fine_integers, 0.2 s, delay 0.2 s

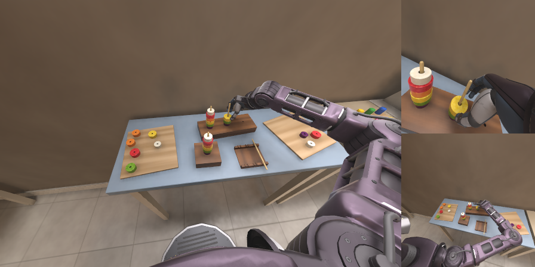R 545 -243 961, 6 32 -95, 99 -16 1, 40, tips 13 13 105, 20 66 105, 5 65 105, -8 34 53, -18 33 48. Base. Camera 127 -19 1357, 64 -13 -76, -20 -98 0
54510,-24300,96058,-22132,-18957,-3796,3972,1291,1309,10468,1983,6553,10549,481,6530,10490,-840,3443,5341,-1810,3250,4850,0,0,0

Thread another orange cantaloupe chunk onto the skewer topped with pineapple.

54238,-24374,103699,-22008,-18986,-3724,3853,1289,1373,10467,1956,6470,10549,481,6427,10490,-843,3475,5465,-1810,3250,4950,-10,5,0
